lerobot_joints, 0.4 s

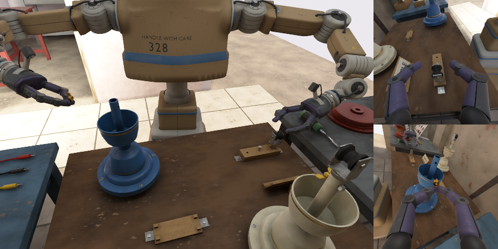R joints 66 82 -61 106 -33 43 137, 419 -276 983, 30 89 -33, 93 -20 31, 0, tips 0 -6 146, 0 7 146. L joints 66 85 -85 93 -36 54 118, 351 351 844, 19 -87 -44, -98 -15 -12, 57, tips 0 37 145, 0 -37 146. Torso joints 393. Base. Camera 889 9 1263, -79 3 -61, 4 100 1
{"right_j1.pos": 65.7, "right_j2.pos": 81.6, "right_j3.pos": -61.3, "right_j4.pos": 106.0, "right_j5.pos": -32.5, "right_j6.pos": 42.6, "right_j7.pos": 136.8, "right_grip.pos": 0, "right_thumb_x.pos": 0.0, "right_thumb_y.pos": -6.3, "right_thumb_z.pos": 145.6, "right_index_x.pos": 0.0, "right_index_y.pos": 7.2, "right_index_z.pos": 146.3, "left_j1.pos": 65.7, "left_j2.pos": 84.5, "left_j3.pos": -85.0, "left_j4.pos": 93.3, "left_j5.pos": -35.6, "left_j6.pos": 54.0, "left_j7.pos": 118.2, "left_grip.pos": 45, "left_thumb_x.pos": 0.0, "left_thumb_y.pos": 37.2, "left_thumb_z.pos": 145.5, "left_index_x.pos": 0.0, "left_index_y.pos": -36.6, "left_index_z.pos": 146.2, "t1.pos": 393.3, "forward.pos": 0.0, "left.pos": 0.0, "turn_left.pos": 0.0}

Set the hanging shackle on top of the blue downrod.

{"right_j1.pos": 65.7, "right_j2.pos": 81.6, "right_j3.pos": -61.3, "right_j4.pos": 106.1, "right_j5.pos": -32.6, "right_j6.pos": 42.6, "right_j7.pos": 136.9, "right_grip.pos": 0, "right_thumb_x.pos": 0.0, "right_thumb_y.pos": 3.5, "right_thumb_z.pos": 141.1, "right_index_x.pos": 0.0, "right_index_y.pos": -9.0, "right_index_z.pos": 138.2, "left_j1.pos": 66.2, "left_j2.pos": 83.1, "left_j3.pos": -85.5, "left_j4.pos": 86.4, "left_j5.pos": -42.6, "left_j6.pos": 57.3, "left_j7.pos": 118.4, "left_grip.pos": 46, "left_thumb_x.pos": 0.0, "left_thumb_y.pos": 37.4, "left_thumb_z.pos": 145.5, "left_index_x.pos": 0.0, "left_index_y.pos": -36.8, "left_index_z.pos": 146.0, "t1.pos": 393.3, "forward.pos": 0.0, "left.pos": 0.0, "turn_left.pos": 0.0}
